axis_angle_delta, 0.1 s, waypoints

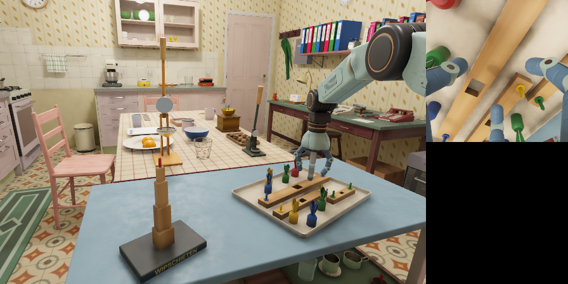R 626 -181 830, 0 0 -100, -94 -33 0, 74, tips 0 -45 147, 39 22 147, -39 23 147. Base. Camera -51 395 1177, 92 -28 -29, -29 -96 2

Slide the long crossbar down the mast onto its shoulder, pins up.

position: 0.1 -0.1 -1.3; rotation: -0.01 0.16 0.99 0.5; gripper: 7.2; thumb: 0.0 0.1 0.0; index: -0.1 0.0 0.0; middle: 0.1 -0.1 0.0
